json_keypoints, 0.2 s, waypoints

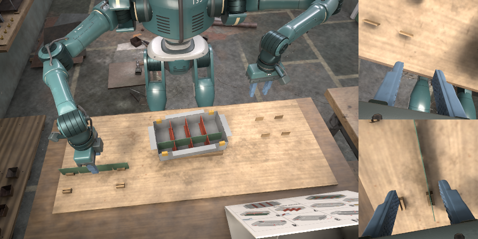R 572 -321 109, 0 -1 -100, -100 -2 0, 55. L 377 258 166, 0 0 -100, 10 -99 0, 40. Base. Camera 979 -67 833, -60 3 -80, 9 100 -2
{"right": {"points": [572.1, -320.1, 229.5, 609.4, -320.0, 109.4, 534.4, -321.6, 109.6]}, "left": {"points": [377.5, 258.1, 286.3, 380.3, 228.0, 166.3, 374.3, 288.0, 166.2]}, "base": [0.0, 0.0, 0.000]}

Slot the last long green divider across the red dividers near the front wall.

{"right": {"points": [563.0, -316.8, 206.0, 584.9, -317.1, 85.9, 540.7, -317.6, 86.0]}, "left": {"points": [377.5, 257.9, 286.3, 380.2, 227.9, 166.3, 374.2, 287.8, 166.3]}, "base": [-0.1, 0.0, 0.000]}
